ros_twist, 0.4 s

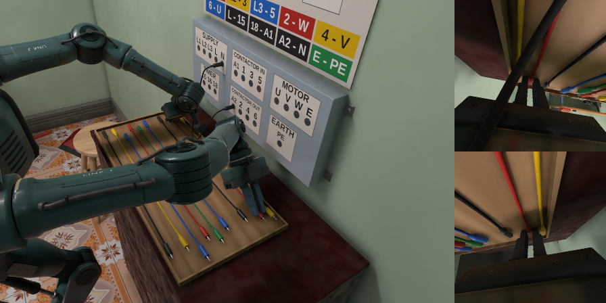R 572 -236 864, 0 -67 -74, 100 0 0, 11. L 572 242 865, 0 67 -74, -100 1 0, 11. Base. Camera 190 -631 1465, 45 64 -62, 84 -54 5

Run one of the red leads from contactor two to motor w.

right_twist: {linear: {x: -0.002, y: 0.007, z: 0.060}, angular: {x: 0.02, y: -0.01, z: 0.09}}
right_gripper: {position: 0.000}
left_twist: {linear: {x: -0.003, y: -0.008, z: 0.062}, angular: {x: -0.02, y: -0.04, z: -0.09}}
left_gripper: {position: 0.000}
cmd_vel: {linear: {x: 0.000, y: 0.000}, angular: {z: 0.000}}
